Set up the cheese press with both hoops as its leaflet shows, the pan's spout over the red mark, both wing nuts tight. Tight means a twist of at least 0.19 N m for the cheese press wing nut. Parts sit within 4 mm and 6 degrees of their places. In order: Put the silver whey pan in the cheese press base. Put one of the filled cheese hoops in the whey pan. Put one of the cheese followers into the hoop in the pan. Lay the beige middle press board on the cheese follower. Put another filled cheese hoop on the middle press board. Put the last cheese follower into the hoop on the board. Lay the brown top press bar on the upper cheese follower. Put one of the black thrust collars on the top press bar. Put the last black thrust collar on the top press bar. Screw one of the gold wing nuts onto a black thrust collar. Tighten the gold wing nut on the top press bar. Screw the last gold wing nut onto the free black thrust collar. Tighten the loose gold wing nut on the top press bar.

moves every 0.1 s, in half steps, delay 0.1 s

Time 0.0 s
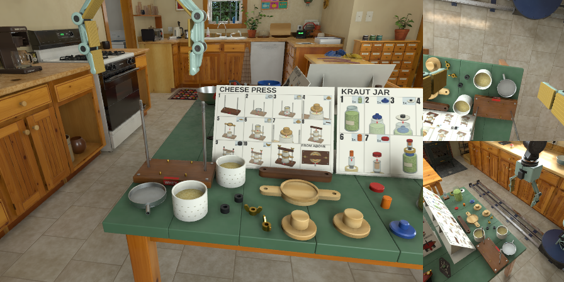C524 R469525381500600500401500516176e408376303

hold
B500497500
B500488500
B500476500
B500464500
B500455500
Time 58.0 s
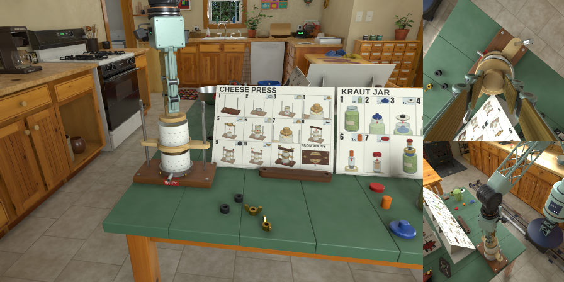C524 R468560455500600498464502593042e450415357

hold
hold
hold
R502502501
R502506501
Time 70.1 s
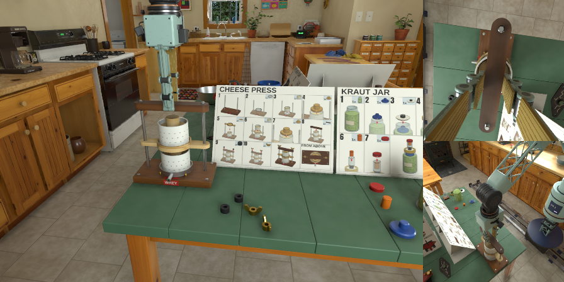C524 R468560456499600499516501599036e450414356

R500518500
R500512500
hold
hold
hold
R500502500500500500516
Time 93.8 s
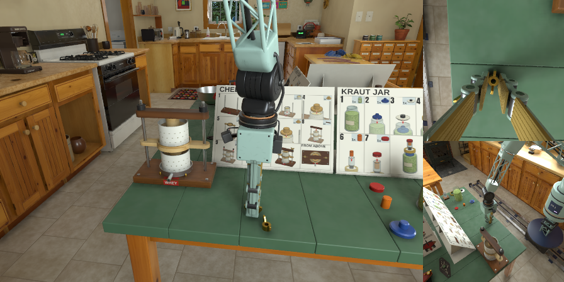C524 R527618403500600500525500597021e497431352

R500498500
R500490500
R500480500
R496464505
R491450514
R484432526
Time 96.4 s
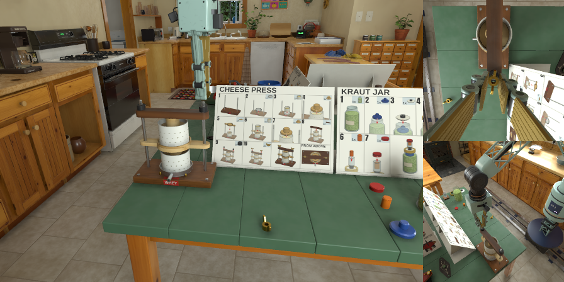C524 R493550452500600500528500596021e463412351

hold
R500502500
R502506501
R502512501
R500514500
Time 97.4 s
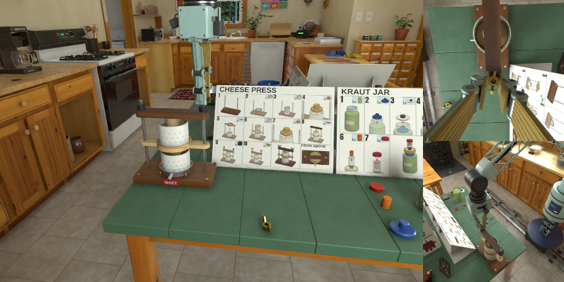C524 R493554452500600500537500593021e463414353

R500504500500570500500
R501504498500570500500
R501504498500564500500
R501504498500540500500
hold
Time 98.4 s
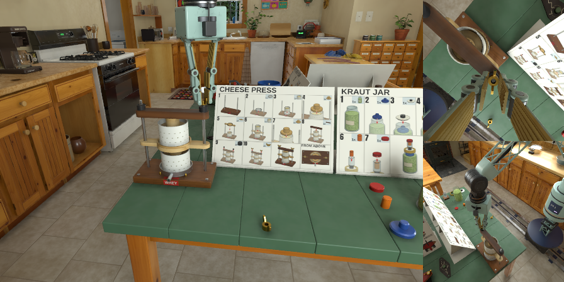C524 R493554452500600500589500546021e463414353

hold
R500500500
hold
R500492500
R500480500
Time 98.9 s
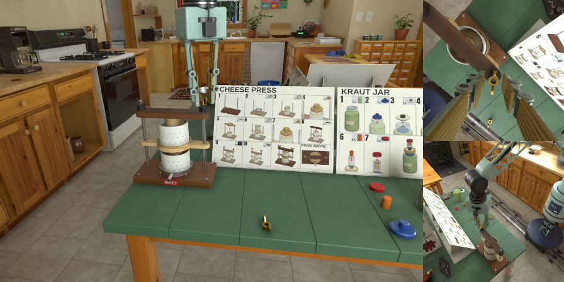C524 R493555452500600500589500546037e463414353

R502468501
R504466501
R513476506
R525488513
R530500517
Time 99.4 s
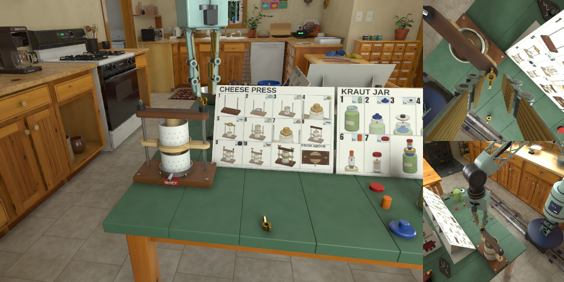C524 R495547453500600500589500546037e463412351

R525504513
R514502507
R505498504
hold
hold
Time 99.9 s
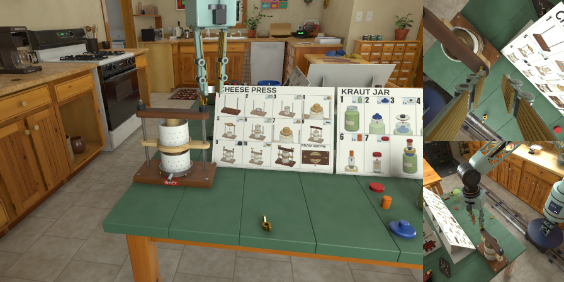C524 R500547456500600499589501546037e466416353

hold
R500508500500500500463
R501518498
R502520494
R503516486
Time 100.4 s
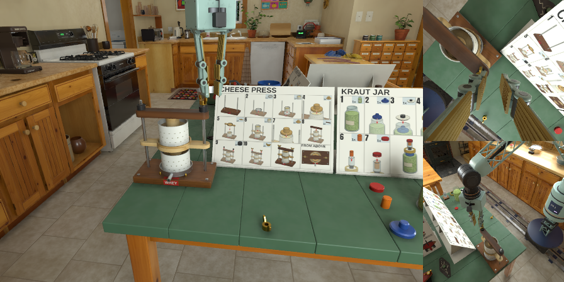C524 R500550455500600499589501546022e466416354

R505508474502494501500
R502502465502490501500
R489498458500488500500
R473500461500488500500
R460500475498490499500
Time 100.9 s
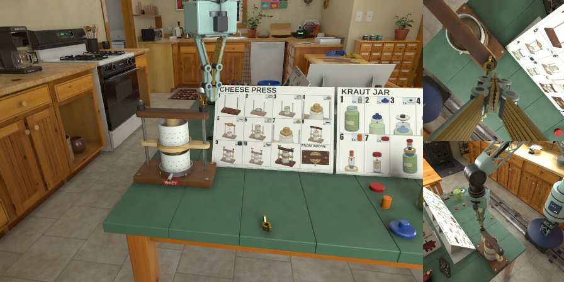C524 R499551447500600501585500553000e466411349

R451500487498490499500
R449502512498488499500
R456500529497488501500
R468500544497488501500
R484500552499488502500
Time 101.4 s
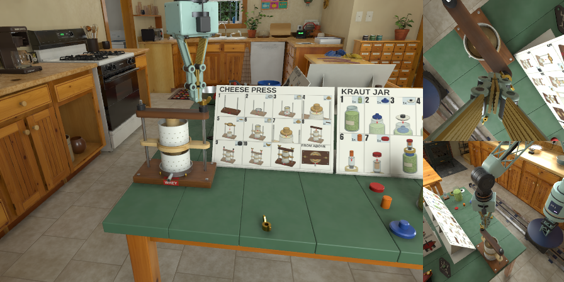C524 R487551449500600500579500561000e460408348

R506502551499488502500
R525502545502488501500
R538502530502488501500
R548502515502490501500
R553502493502490501500
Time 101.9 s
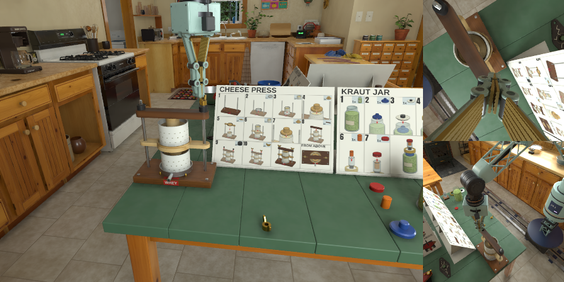C524 R490551459500600499572501569000e461418356

R547500474503488499500
R535498459503488499500
R522500450503488499500
R500500451501488498500
R482498455501490498500
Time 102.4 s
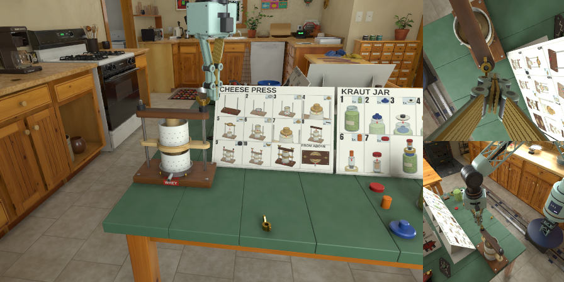C524 R501552451499600501563500577000e467414352

R465498467498490499500
R453498482497488501500
R447500505496488501500
R450500523496488499500
R459502539497488501500
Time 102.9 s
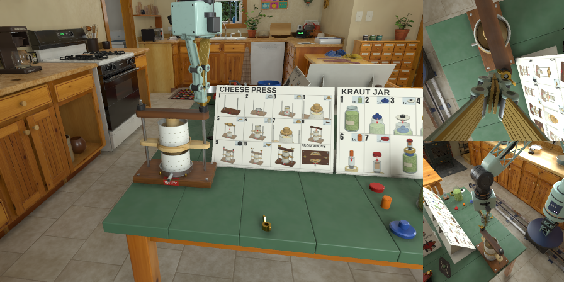C524 R490552446500600500555500584000e462408347

R475502546499488502500
R500504549499490502500
R518500546502490501500
R534500537504488501500
R545502522504488501500
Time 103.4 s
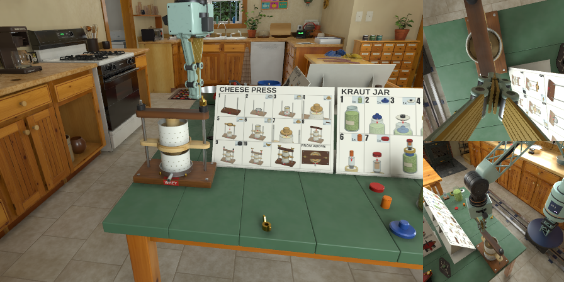C524 R488552458500600499545501589000e459415355

R552502501502488501500
R552502484502490501500
R543500466503490499500
R528498455503488499500
R504498451500488500500
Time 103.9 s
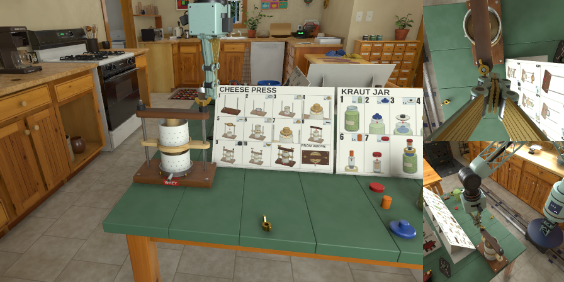C524 R500552454500600500536500593000e467417354

R489500454498490499500
R471500460498488499500
R455500476498488499500
R446500496498488499500
R445500513498488499500
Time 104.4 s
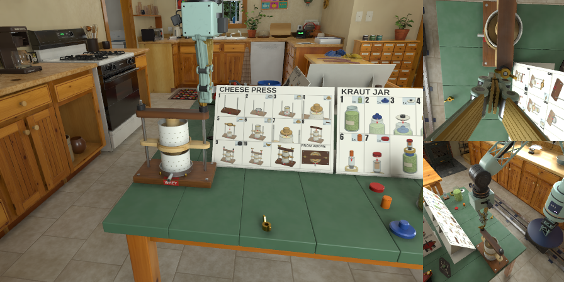C524 R496552445500600501526499597000e464408347

R456500529498490499500
R471500541497490501500
R491502550499488502500
R508502549499488502500
R528502541502488501500
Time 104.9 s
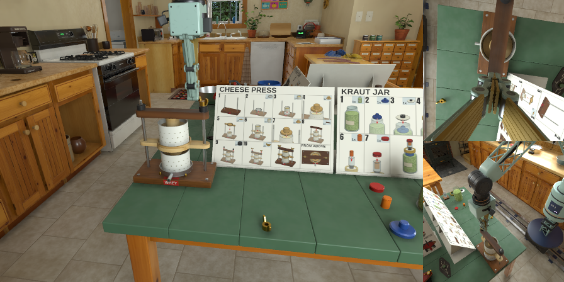C524 R486552454500600500514500599000e459412352

R543504528502488501500
R553500506502490501500
R555502494502490501500
R547500474502488501500
R535498461503488499500
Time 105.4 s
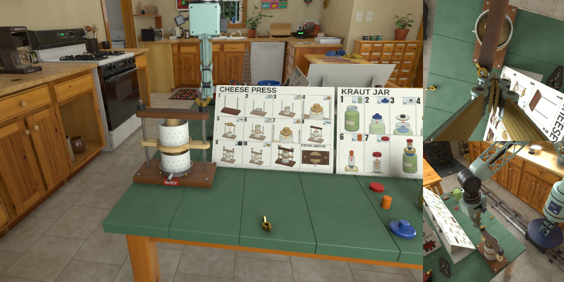C524 R498553458499600499504501600000e465419356

R514498454503488499500
R494500451500488500500
R475500457498490499500
R458500468498490499500
R448500486498488499500
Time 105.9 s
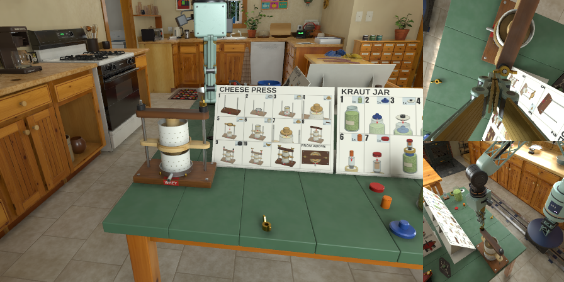C524 R498553446500600501493499600000e466411349

R444500502498488499500
R452500523498488499500
R466500537497488501500
R484502545497490501500
R502502549499490502500
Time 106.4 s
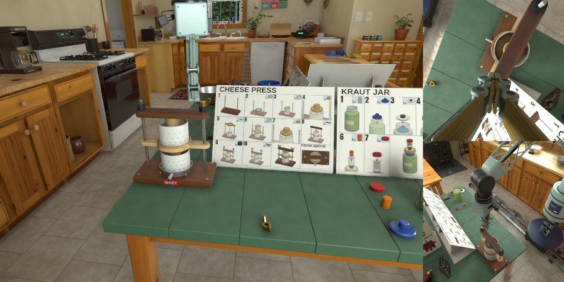C524 R486552450501600500482501598000e459410350

R524502547501488503500
R541502533502488501500
R551502518504488501500
R551502505504490501500
R532494500502494501500
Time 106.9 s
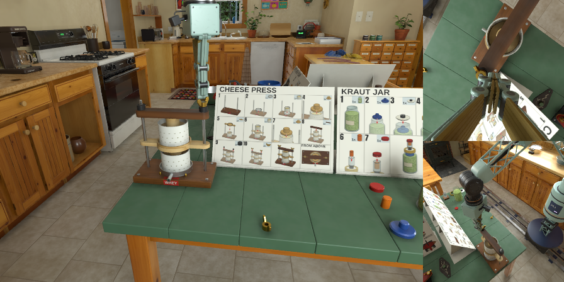C524 R494553459500600499471501596000e463419357

R506488502
R493482502
R496480501
R498486499501500498500
hold
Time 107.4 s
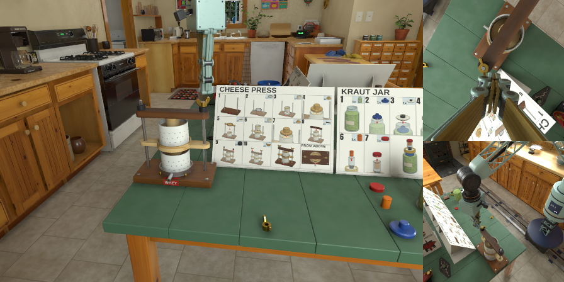C524 R496549459500600500469500595000e464418356

hold
hold
R496500492500496500540
R495500485500494500540
R491498476500492500540
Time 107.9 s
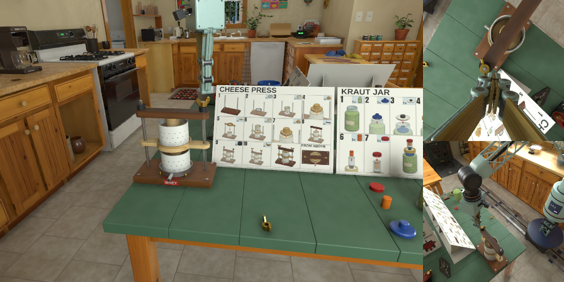C524 R495549458500600500468500595000e464417355

R490500473500488500540
R491504476500490500538
R494508481500492500500
R497520490
R499526497
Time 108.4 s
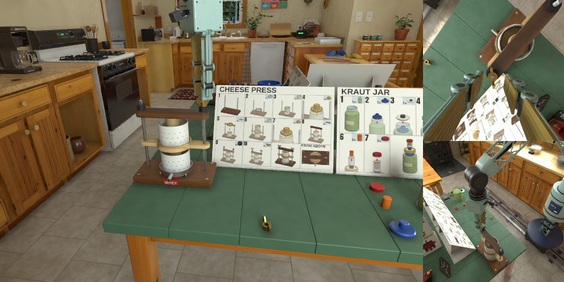C524 R493550452500600501460499592046e463412351

R500528500
R500522500
R500510500
hold
hold
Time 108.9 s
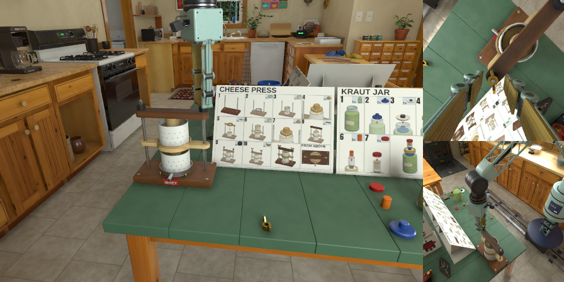C524 R493556452500600500460500592046e463414353

hold
R500500500500500500460
R500500500500500500460
R500500500500500500460
R500500500500500500462
hold
